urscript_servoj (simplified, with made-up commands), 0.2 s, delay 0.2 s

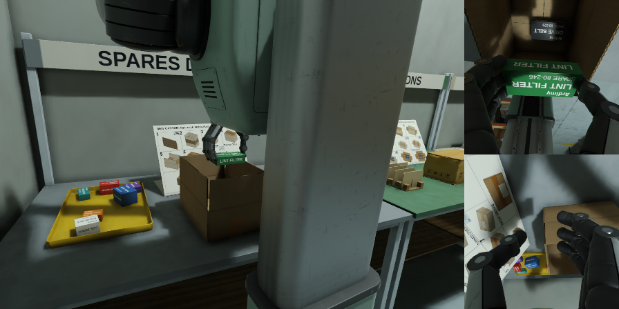R joints 102 54 -97 117 -79 11 -25, 472 -215 1095, 1 19 -98, -100 1 -1, 40, tips 0 -29 145, 23 28 147, 0 28 147, -23 28 147. L joints 106 6 -103 127 -67 14 -58, 283 -21 1057, -15 0 -99, 2 -100 0, 89, tips 0 54 145, 23 -52 147, 0 -52 147, -23 -52 147. Torso joints 845. Base. Camera -376 304 1247, 86 -45 -25, -45 -89 3
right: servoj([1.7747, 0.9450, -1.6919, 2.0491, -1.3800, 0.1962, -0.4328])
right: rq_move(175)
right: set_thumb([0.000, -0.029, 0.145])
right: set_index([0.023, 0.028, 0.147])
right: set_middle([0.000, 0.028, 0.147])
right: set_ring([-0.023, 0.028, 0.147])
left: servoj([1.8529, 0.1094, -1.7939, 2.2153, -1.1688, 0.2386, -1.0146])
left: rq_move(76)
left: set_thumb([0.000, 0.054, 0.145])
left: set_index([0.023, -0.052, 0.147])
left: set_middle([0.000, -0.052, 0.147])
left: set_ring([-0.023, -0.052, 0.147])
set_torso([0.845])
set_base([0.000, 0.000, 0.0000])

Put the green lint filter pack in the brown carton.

right: servoj([1.7743, 0.9463, -1.6925, 2.0464, -1.3794, 0.1968, -0.4368])
right: rq_move(174)
right: set_thumb([0.000, -0.030, 0.145])
left: servoj([1.7844, 0.0885, -1.8643, 2.1799, -1.1473, 0.1514, -1.0504])
left: rq_move(105)
left: set_thumb([0.000, 0.020, 0.141])
left: set_index([0.023, -0.033, 0.146])
left: set_middle([0.000, -0.033, 0.146])
left: set_ring([-0.023, -0.033, 0.146])
